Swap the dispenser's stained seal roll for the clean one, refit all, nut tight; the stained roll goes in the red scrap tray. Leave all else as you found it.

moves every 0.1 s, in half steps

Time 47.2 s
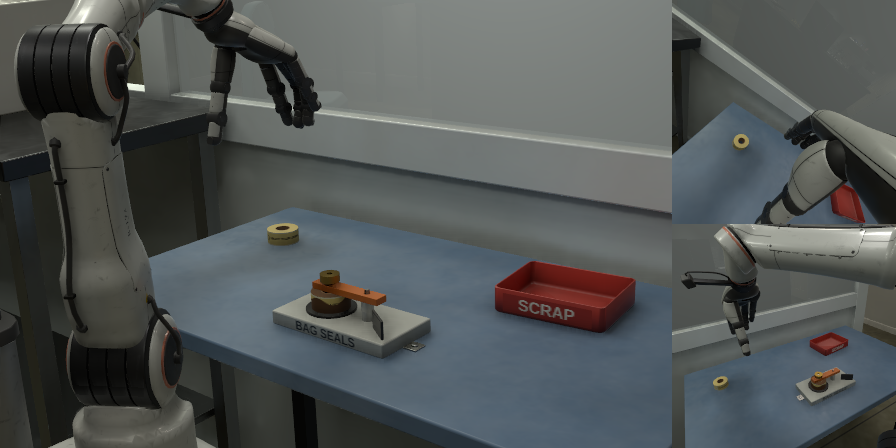C518 R463576633500600500571500571136t521485675i530648677m506649678r482650673l460647646e428533506

R501498498
B495500500
B482500500
B466500499
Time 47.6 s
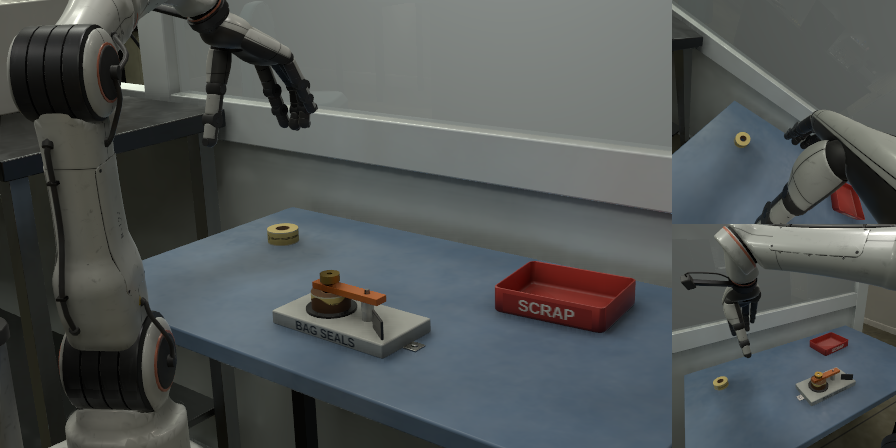C518 R462576632499600499571501571136t521485675i530649677m506649678r482650673l460647646e426533504

B454500499
B450500499
R501500498 B453500499
B463500499
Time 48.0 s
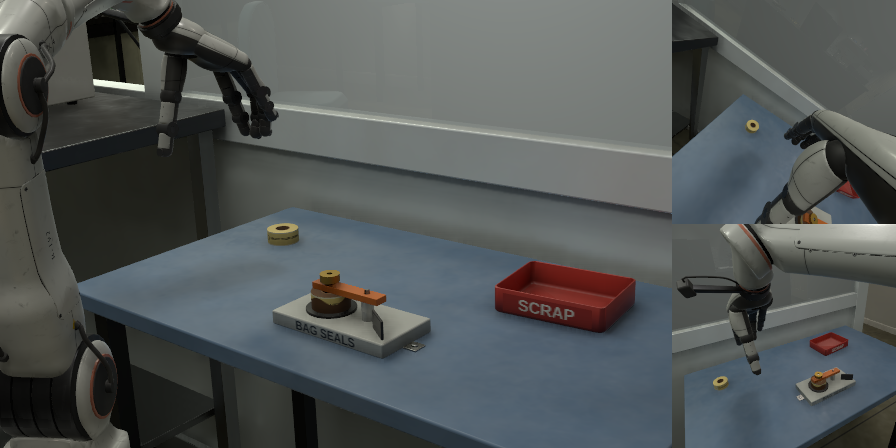C518 R447576616500600500571500570136t521484675i530649677m506649678r482650673l460647646e412533489

B478500500
hold
hold
hold
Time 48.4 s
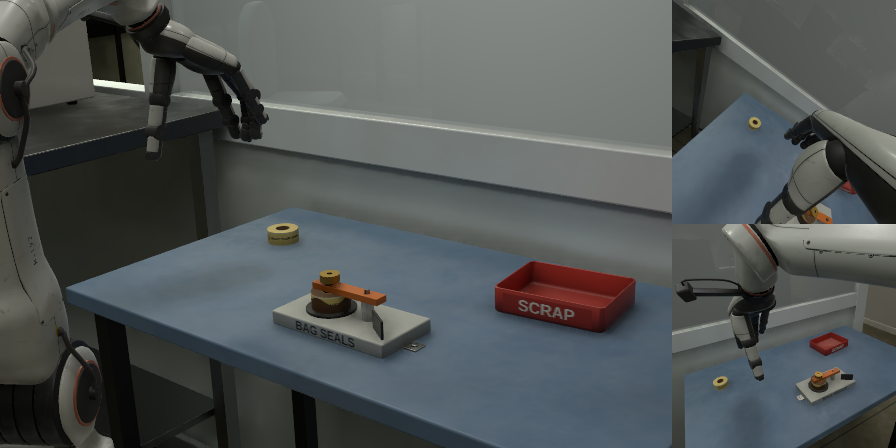C518 R443576613500600500571500570136t521484675i530649677m506649678r482650673l460647646e408533485

hold
hold
hold
Ri501500500r500491501l500499501
Ri502500500m502500500r500454496l502475509
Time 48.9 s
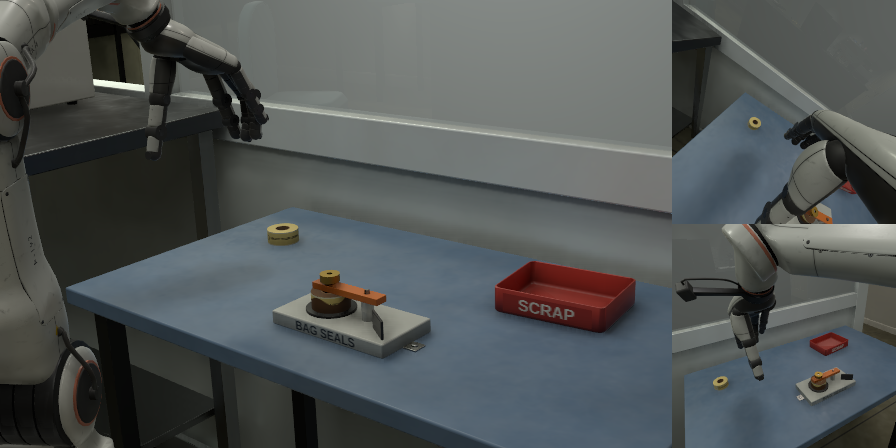C518 R443576613500600500571501570136t521484675i530648677m506649678r482648673l460647646e408533486

Ri503500500m503500500r502414462l507431500
Rr503424433l510412463
Rr503460430l507441435
Ri501500500l502480443
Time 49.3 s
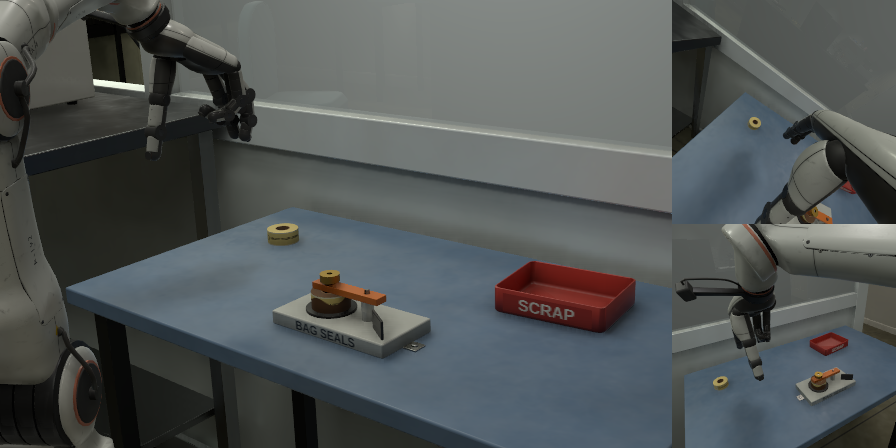C518 R443576613500600500571501570136t521484675i533648677m508649678r485557609l470555614e408533486

Rl500500473
Rr500500497l501500496
R507502494500506500500t500505501i500492501m500495500r500500498l501500497
R518506484500522500500t500510501i500487501m500489500
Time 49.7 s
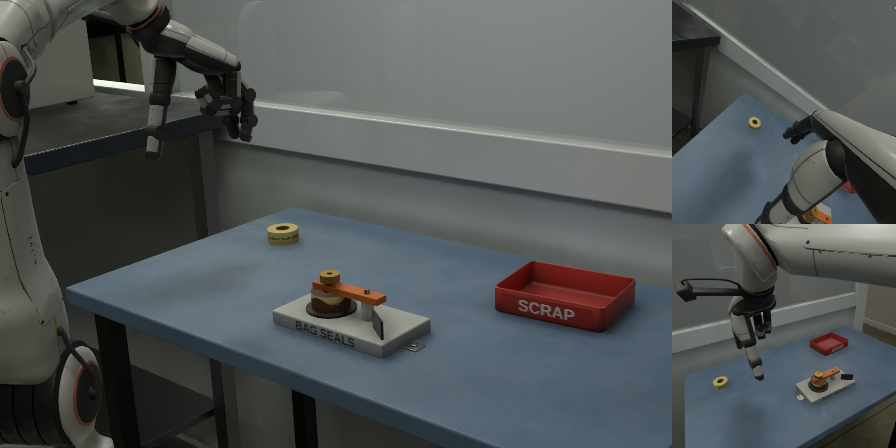C518 R443576613500600500571501570136t521484675i534648677m509649678r486557595l470555588e408533486

R533510473501540498500t500511501i500486500m500488500
R544512463501554498500t500513500i500489500m500488500
R550516460500562500500t500512500i500488500m500488500
R554518457498566499500t500512500i500487500m500488500
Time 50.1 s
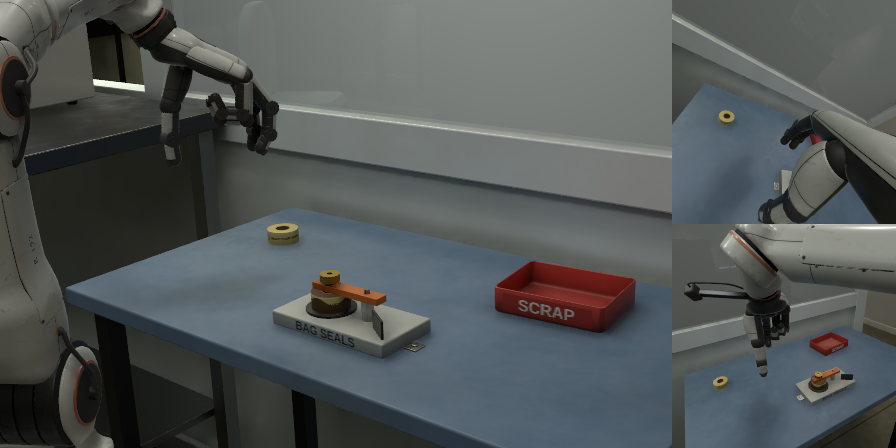C518 R452579605499600501593500538107t522502677i533628678m509632678r486557594l470555585e408533487

R553518459498568499500t500513500i500488500m500488500
R553516459498568499500t500512500i500488500m500488500
R552516461496568500500t500511500i500488500m500488500
R552518461496568500500t500510500i500488500m500488500
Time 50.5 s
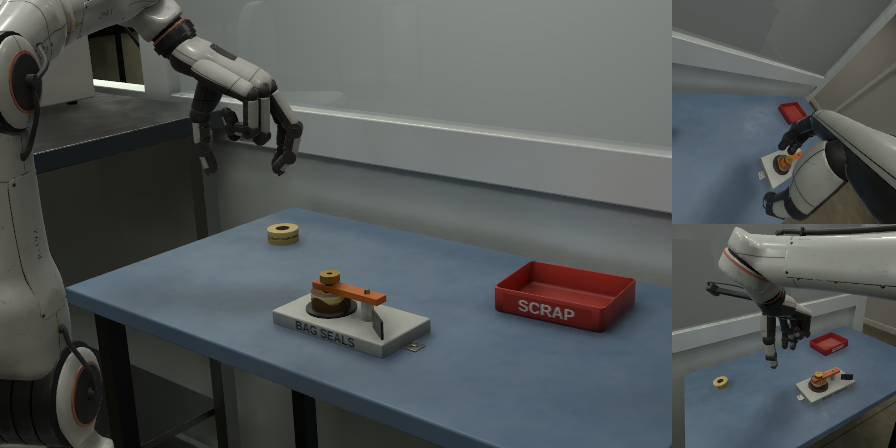C518 R462582598500600502600500494080t522515677i534614678m508618678r486557594l470555585e409532494

R551518462496566500500t500510500i500488500m500488500
R550516460496568500500t500510500i500488500m500488500
R549516461496568500500t500509500i500495500m500488500
R549518461496566498500t500510500i500496500m500495500
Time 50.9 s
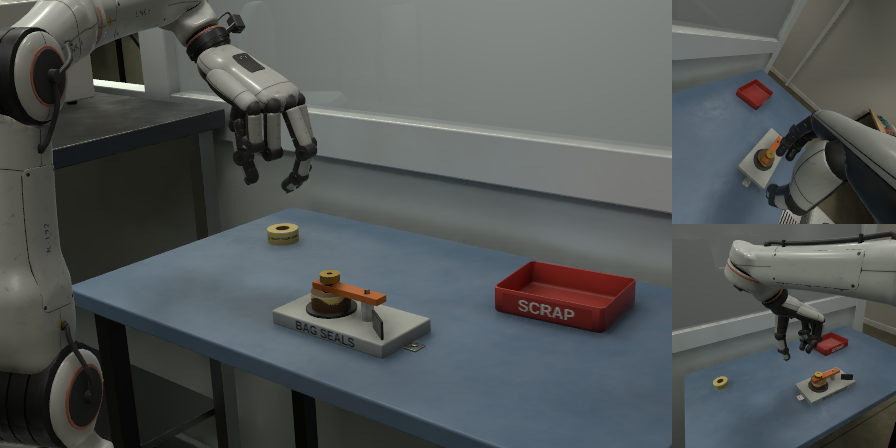C518 R474586589500600501580501441049t522529677i534598678m508601678r486557594l470555585e412533505

R549518461498566499500t500508500m500495500
R548520461497568501500t500507499i500493499m500496499r500500499l500500498
R546524464497568501500t499500500i500499500m500498500r499500500l500500499
R544530468497568501500t500503499i500498499m500498499r499500500
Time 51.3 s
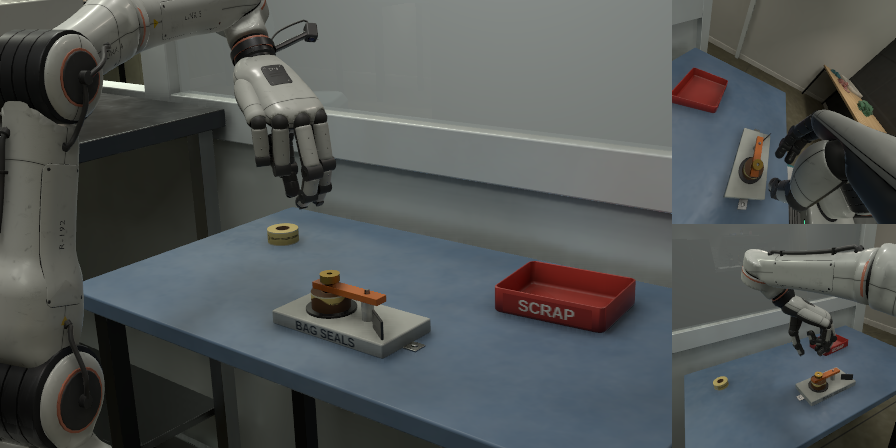C518 R484590581500600501541501409036t522537676i534593678m508595677r486557593l470555584e419535516

R538542472497566501500t500500501i500503500m500501500r500500501
R529560476497564501500
R518566484497556501500
R507558490499542502500
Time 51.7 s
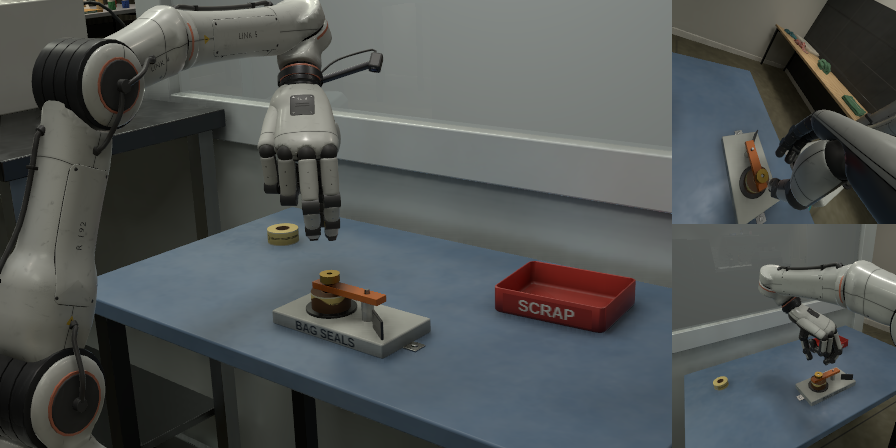C518 R491602576500600500496500400038t521537677i534596678m508596677r486557594l469555584e428539524

R500540496500526500500
R499520497500512500500
hold
R499500497
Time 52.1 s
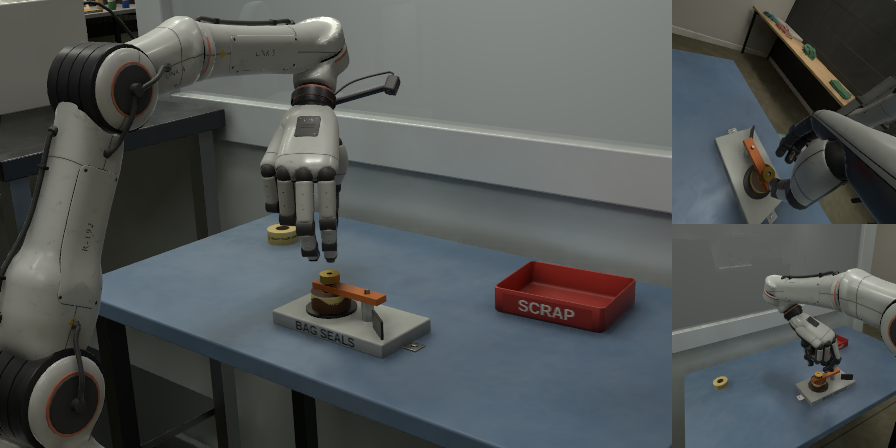C518 R491608576500600499483499401038t521537677i534596678m508596677r486557594l469555584e431540526

hold
hold
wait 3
R499496497
hold
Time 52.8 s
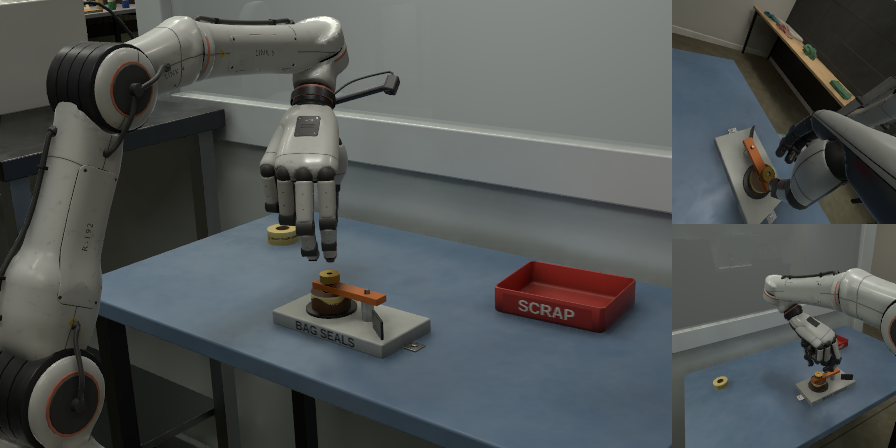C518 R491608576500600500483500401038t521537677i534596678m508596677r486557594l469555584e431540526

hold
hold
R502510496500516500500
R504522497500532500500
